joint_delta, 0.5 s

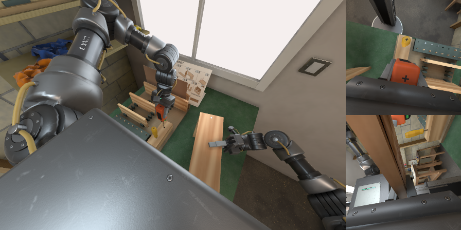R joints 48 23 -65 85 -69 49 107, 355 -1 256, -63 78 0, 1 0 -100, 15. L joints 108 40 -127 121 -65 19 -13, 371 293 255, -34 -2 -94, -2 100 -1, 42. Torso joints 877. Base. Head 34 55. Camera 110 40 761, 47 32 -82, 56 -83 0

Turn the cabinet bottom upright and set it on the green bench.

R499500501498500504501485 L478503514492490487494490 B500500500
